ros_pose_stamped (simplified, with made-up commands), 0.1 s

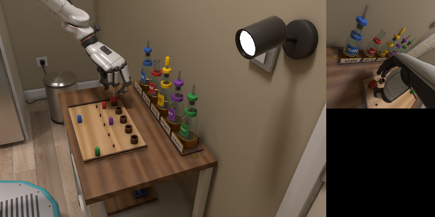R 620 54 91, 0 -2 -100, 70 -71 1, 47, tips 21 32 176, 34 100 178, 9 100 177, -14 57 94, -31 55 85. Base. Camera 364 -945 690, 36 75 -56, 91 -40 5
pose: {position: {x: 0.6197, y: 0.0539, z: 0.0906}, orientation: {x: 0.925, y: 0.380, z: -0.005, w: 0.007}}
gripper: {position: 0.0468}
thumb: {thumb_x: 0.0210, thumb_y: 0.0323, thumb_z: 0.1761}
index: {index_x: 0.0341, index_y: 0.1004, index_z: 0.1778}
middle: {middle_x: 0.0090, middle_y: 0.1003, middle_z: 0.1773}
ring: {ring_x: -0.0140, ring_y: 0.0571, ring_z: 0.0940}
little: {little_x: -0.0306, little_y: 0.0554, little_z: 0.0847}
base: {forward: 0.0000, left: 0.0000, turn_left: 0.000}

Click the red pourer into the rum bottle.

pose: {position: {x: 0.6186, y: 0.0538, z: 0.0829}, orientation: {x: 0.925, y: 0.380, z: -0.005, w: 0.007}}
gripper: {position: 0.0469}
thumb: {thumb_x: 0.0217, thumb_y: 0.0316, thumb_z: 0.1760}
index: {index_x: 0.0339, index_y: 0.1008, index_z: 0.1778}
middle: {middle_x: 0.0089, middle_y: 0.1001, middle_z: 0.1772}
ring: {ring_x: -0.0140, ring_y: 0.0569, ring_z: 0.0934}
little: {little_x: -0.0303, little_y: 0.0555, little_z: 0.0848}
base: {forward: 0.0002, left: 0.0000, turn_left: 0.000}
